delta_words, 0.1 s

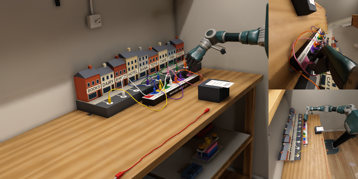R 280 481 1703, -49 83 26, -51 -4 -86, 2, tips 15 32 125, 16 53 126, 6 45 63, -10 43 56, -22 41 51. Base. Camera 550, -3 32 95, 100 8 0

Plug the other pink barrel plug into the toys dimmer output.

R down 2 tipaway 0 close 2t505529488i506472485m500500500r500500500l500500500 B500500500
